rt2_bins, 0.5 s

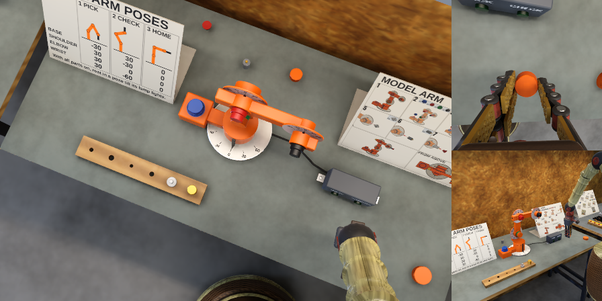R 508 -76 120, 9 -21 -97, 13 -97 22, 31. Base. Camera 405 253 1417, 16 6 -99, 36 -93 0

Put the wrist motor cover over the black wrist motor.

0 136 165 180 84 111 185 214 128 128 128
